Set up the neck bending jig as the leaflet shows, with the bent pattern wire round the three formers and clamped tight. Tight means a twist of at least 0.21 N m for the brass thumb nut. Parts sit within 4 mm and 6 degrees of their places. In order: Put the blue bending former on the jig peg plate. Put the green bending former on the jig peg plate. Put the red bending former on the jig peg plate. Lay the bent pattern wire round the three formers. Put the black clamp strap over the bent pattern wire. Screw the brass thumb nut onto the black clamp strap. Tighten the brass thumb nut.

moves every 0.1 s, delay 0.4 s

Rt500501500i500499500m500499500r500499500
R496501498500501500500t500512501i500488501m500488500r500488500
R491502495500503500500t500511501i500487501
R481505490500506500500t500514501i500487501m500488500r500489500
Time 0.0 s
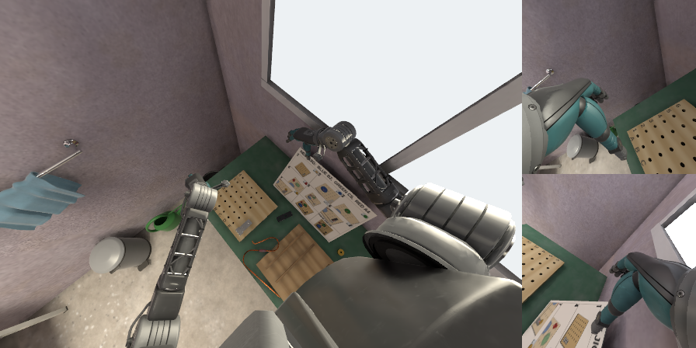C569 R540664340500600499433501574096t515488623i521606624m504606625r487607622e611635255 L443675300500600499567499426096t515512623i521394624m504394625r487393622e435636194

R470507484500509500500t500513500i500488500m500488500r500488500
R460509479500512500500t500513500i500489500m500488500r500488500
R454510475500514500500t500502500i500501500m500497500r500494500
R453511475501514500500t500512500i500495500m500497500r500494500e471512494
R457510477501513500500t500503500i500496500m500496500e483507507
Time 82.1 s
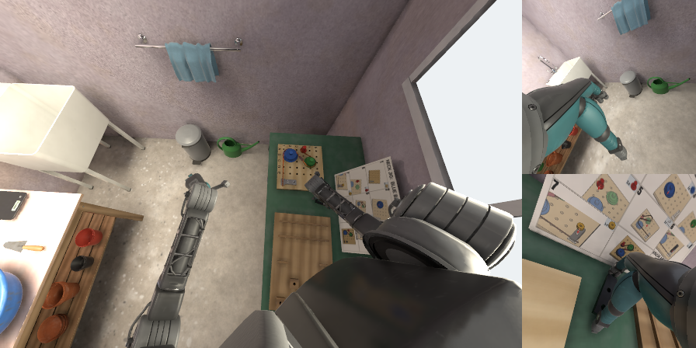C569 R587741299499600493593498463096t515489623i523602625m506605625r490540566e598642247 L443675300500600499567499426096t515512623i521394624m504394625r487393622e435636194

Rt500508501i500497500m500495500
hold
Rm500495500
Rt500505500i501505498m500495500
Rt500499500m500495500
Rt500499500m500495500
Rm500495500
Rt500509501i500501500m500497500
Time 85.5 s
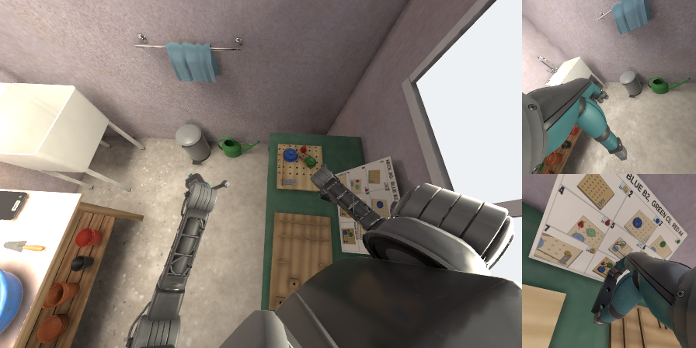C569 R587717299499600494593499463082t515500625i523597627m507596625r490542556e606637240 L443675300500600499567499426096t515512623i521394624m504394625r487393622e435636194

B521477556
B524473566
B524468573
B523465576
B522465576
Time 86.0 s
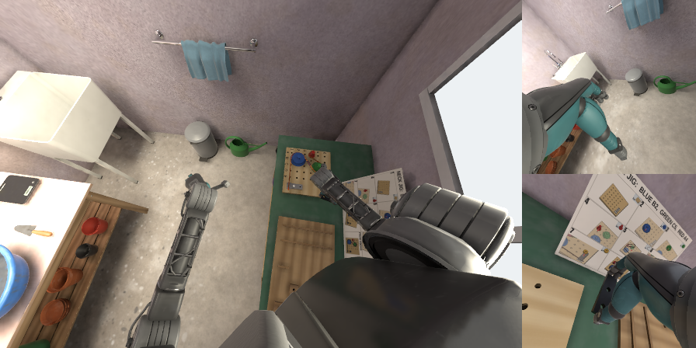C569 R587717299499600494593498463082t515500625i523597627m507596625r490542556e606637240 L443675300500600499567499426096t515512623i521394624m504394625r487393622e435636194

B519466572
B515469565
Rt500536497i500486502r500501500 B511473554
B508479541
B505487527
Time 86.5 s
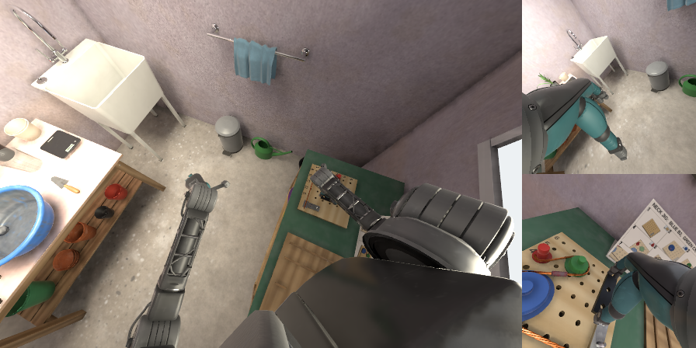C569 R587717299499600494593499463082t515500625i523597627m507596625r490542556e606637236 L442675300500600499567499426096t515512623i521394624m504394625r487393622e434636194

hold
hold
hold
hold
hold
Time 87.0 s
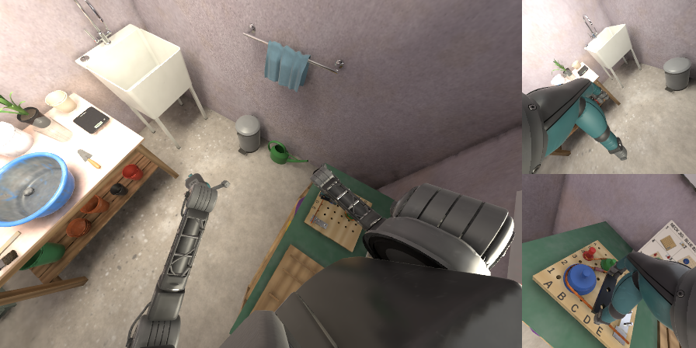C569 R587717300499600494593499463082t515500625i524597627m507596625r490543556e606637240 L443675300500600499567499426096t515512623i521394624m504394625r487393622e435636193

hold
R500499499500498500500
R499499499500495500500
R499500497500491500500
R498500496500487500500
R498499495500483500500
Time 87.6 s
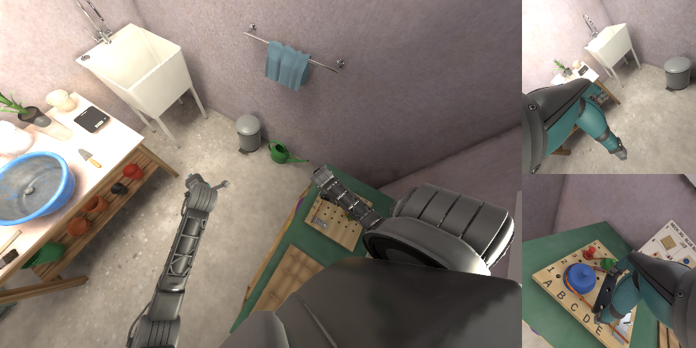C569 R587717299499600494593499463082t515500625i524597627m507596625r490543556e607637240 L443675300500600499567499426096t515512623i521394624m504394625r487393622e435636194

R497499495500481500500
R498499495500481500500
R497500494500481500500t502536497m499478498e518487503
R498500494500480500500e518487505
R497499494500480500500e517487505
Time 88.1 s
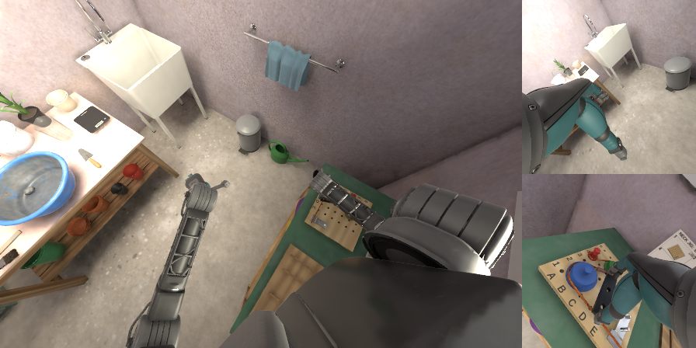C569 R586717297500600493599499484082t515500625i524597627m507596625r490543556e612633239 L443675300500600499567499426096t515512623i521394624m504394625r487393622e435636194

R497499494500481500500e515487504
R497499494500481500500e515487505
R498500494500481500500e515487506
R498500494500481500500
R497499494500480500500
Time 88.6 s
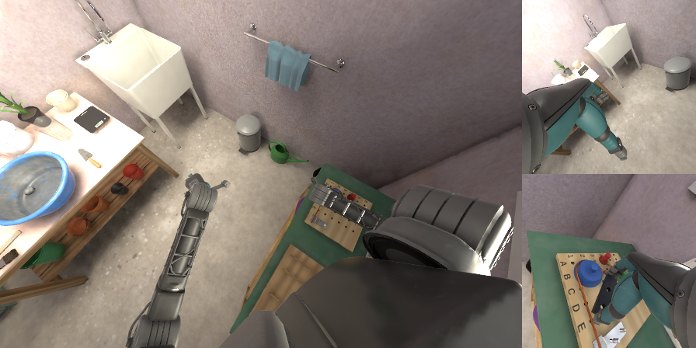C569 R585717294503600494597498522082t515500625i524597627m506596625r490543556e621627241 L443675300500600499567499426096t515512623i521394624m504394625r487393622e435636194

R497499494500480500500
R498500494500481500500
R498500494500481501500e512486512
R497499494500481501500e512486513
R498499495500481500500e511487513
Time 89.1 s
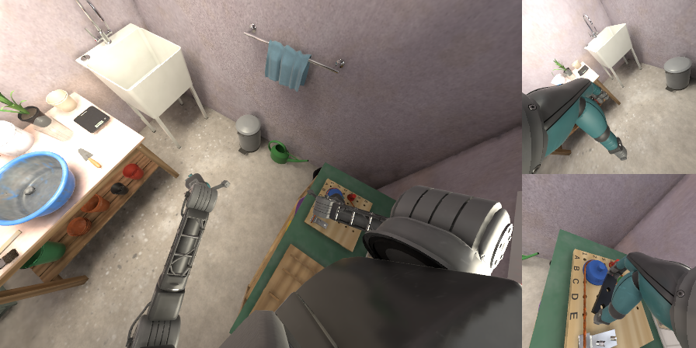C569 R584717291505600495586498552082t515500624i524597627m506596625r490543556e628620244 L443675300500600499567499426096t515512623i521394624m504394625r487393622e435636194

R497500494500481500500e509488512
R497500494500480500500
R498499494500480500500
R498499495500481500500
R498499494500481500500
